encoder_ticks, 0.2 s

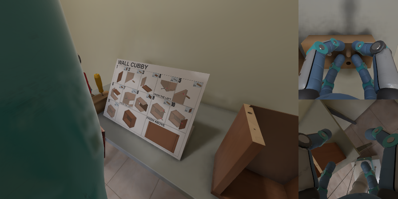R joints 73 84 -68 127 74 -56 -137, 467 -266 337, 52 24 -82, -74 -35 -58, 70, tips 0 -42 123, 42 0 124, 0 42 123, -42 0 123. L joints 18 95 -99 61 165 -34 -99, 101 780 43, 0 1 -100, -90 43 0, 20, tips 0 17 123, 16 0 123, 0 -17 123, -17 0 123. Torso joints 577. Base. Head 57 32. Camera 124 75 373, 46 71 -53, 84 -54 0
2880,2999,1272,3497,2887,1407,487,70,0,-42,123,42,0,124,0,42,123,-42,0,123,2254,3125,925,2743,3925,1656,925,20,0,17,123,16,0,123,0,-17,123,-17,0,123,577,0,0,2048,2698,2412

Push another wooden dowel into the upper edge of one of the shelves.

2881,2998,1272,3497,2886,1406,487,70,0,-42,123,42,0,123,0,42,123,-42,0,123,2253,3124,925,2742,3925,1656,925,13,0,12,123,13,0,123,0,-13,123,-13,0,123,577,0,0,2048,2698,2412
